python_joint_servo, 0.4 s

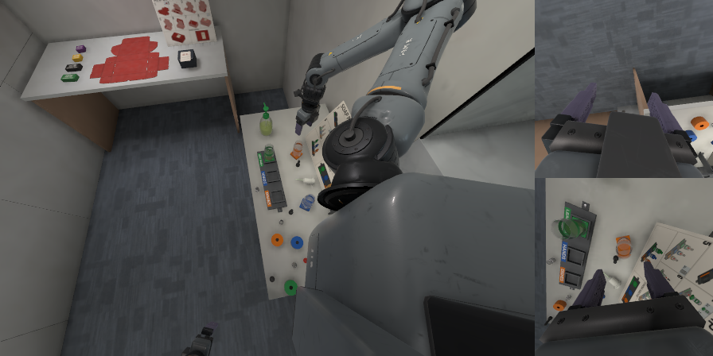R joints 52 120 -101 109 -42 4 -64, 99 -642 247, 0 0 -100, -61 -79 0, 68. L joints -20 2 -3 122 3 -103 1, 314 235 166, 0 0 -100, 0 -100 0, 94. Torso joints 613. Base. Head -80 66. Camera 170 -58 923, 7 -40 -91, -98 -18 0
right.servo_j([0.903, 2.099, -1.760, 1.906, -0.740, 0.073, -1.110])
right.gripper.move(0.068)
left.servo_j([-0.343, 0.031, -0.057, 2.135, 0.046, -1.791, 0.020])
left.gripper.move(0.094)
torso.move(0.613)
base.move(0.000, 0.000, 0.000)
head.move(-1.394, 1.153)

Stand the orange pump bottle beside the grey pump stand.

right.servo_j([0.904, 2.085, -1.776, 1.898, -0.725, 0.068, -1.109])
head.move(-1.392, 1.153)
